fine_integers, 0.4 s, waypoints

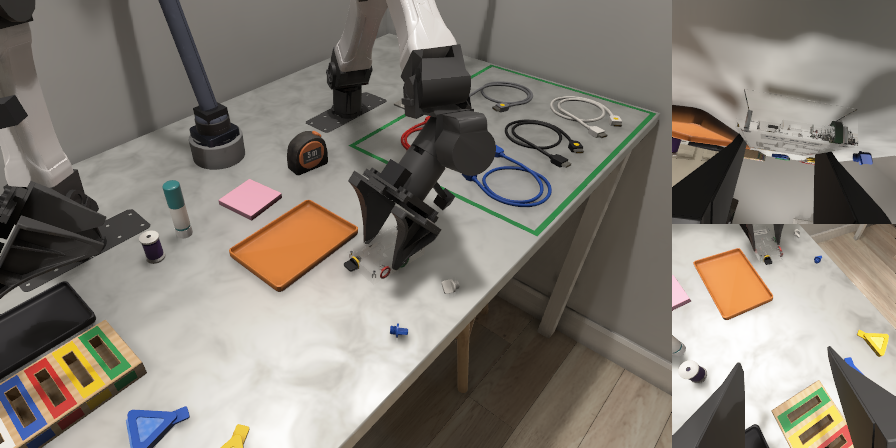R 263 -323 167, 45 63 -63, 89 -38 26, 75. L 417 -6 17, -11 -71 -70, 99 -16 1, 60. Camera 738 -427 513, -54 54 -64, 72 69 -2
26289,-32260,16713,-21051,-15772,-11913,7500,41733,-561,1701,19047,16151,-7971,5959

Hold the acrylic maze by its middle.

27204,-29937,16506,-19772,-17057,-13013,5700,41307,-335,2080,19119,16386,-8132,4943
